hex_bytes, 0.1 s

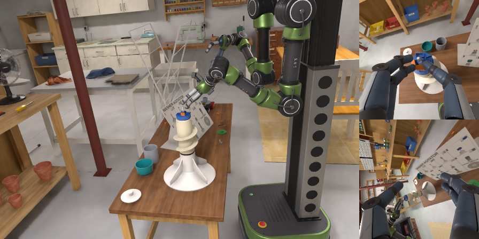R 158 355 1729, -77 56 -30, 42 80 44, 78, tips 0 -42 145, 12 51 147, -12 54 147. L -8 456 1197, -75 67 5, 33 31 89, 16, tips 0 16 146, 12 -20 146, -12 -13 148. Base. Camera 852, -4 41 91, 100 10 0

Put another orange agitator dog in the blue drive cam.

80080080080080080060B8008008008008008008008008007E080E829800800800FDD800800800800800800800800800800800800
